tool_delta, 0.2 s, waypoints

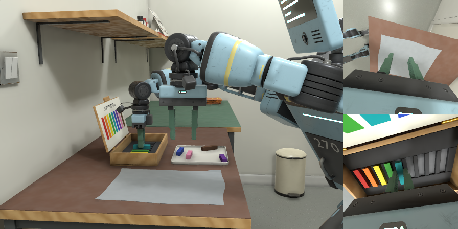R -123 312 1226, 0 100 0, 9 0 100, 15. L 26 177 784, -1 100 0, -99 -1 11, 40. Base. Camera 1152, 0 16 99, 100 2 0

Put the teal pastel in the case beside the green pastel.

R500499505500500500497 L500500500 B500500500
